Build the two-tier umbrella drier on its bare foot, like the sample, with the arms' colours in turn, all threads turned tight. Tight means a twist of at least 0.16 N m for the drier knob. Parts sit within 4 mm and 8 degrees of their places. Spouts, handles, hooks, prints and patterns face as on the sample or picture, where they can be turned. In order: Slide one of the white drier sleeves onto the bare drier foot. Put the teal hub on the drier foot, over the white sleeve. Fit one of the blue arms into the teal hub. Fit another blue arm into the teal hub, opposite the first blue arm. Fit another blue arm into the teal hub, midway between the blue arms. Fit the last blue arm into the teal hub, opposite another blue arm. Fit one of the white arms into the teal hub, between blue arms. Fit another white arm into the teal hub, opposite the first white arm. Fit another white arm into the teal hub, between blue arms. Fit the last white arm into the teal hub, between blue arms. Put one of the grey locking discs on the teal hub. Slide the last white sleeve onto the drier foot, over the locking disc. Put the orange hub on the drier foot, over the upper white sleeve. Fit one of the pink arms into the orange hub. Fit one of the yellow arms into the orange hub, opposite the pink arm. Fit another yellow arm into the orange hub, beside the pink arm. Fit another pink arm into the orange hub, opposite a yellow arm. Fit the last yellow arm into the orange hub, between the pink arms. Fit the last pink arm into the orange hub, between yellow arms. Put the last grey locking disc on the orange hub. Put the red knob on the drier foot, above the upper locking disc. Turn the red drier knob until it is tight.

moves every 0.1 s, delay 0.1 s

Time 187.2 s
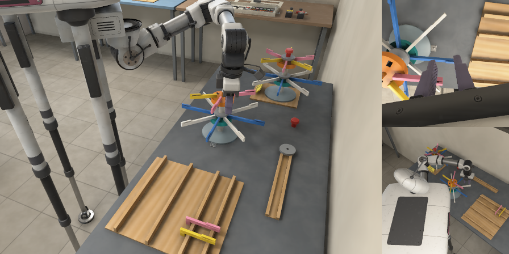C538 R529633438500600500491500400028e519576531

R476520449500507500500
R475520451500506499500
R474521451499506499500
R474521451499506500500
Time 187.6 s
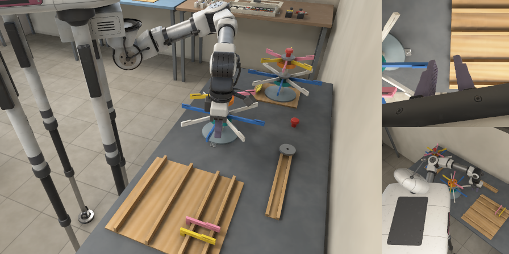C538 R519641418501600500482500402028e525578511

R474521451499506500500
R475520450500505500500
R476520450500504500500
R477520449500504500500
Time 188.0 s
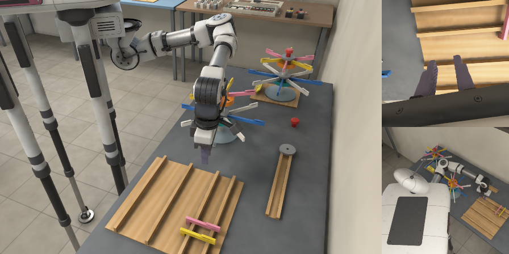C538 R509649398500600500474500403028e526582490

R479520449499504500500
R480520448499504500500
R481521448499504500500
R483522448499505500500
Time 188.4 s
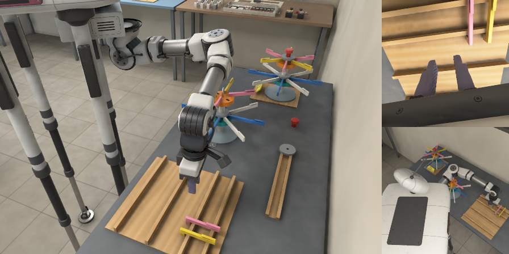C538 R500657377500600499469499405028e522588468

R485523453499505499500
R488523459500505499500
R493524473500504500500
R497525486499503500500
